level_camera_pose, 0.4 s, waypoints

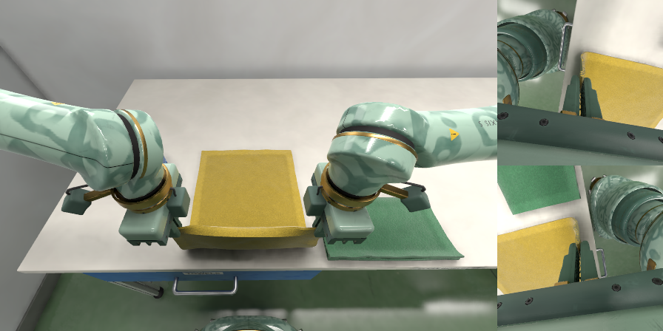R 130 367 143, 0 100 -4, 1 -4 -100, 4. L -135 367 142, 0 100 -3, 0 3 100, 4. Base. Head 0 52. Camera 1322, 0 79 62, 100 0 0
R532592286500600496501496400004 L466592286500600497500503600004 B500500500 E500500

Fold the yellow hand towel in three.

R532596288500599488501488401000 L466596288500599489500511599000 E499500
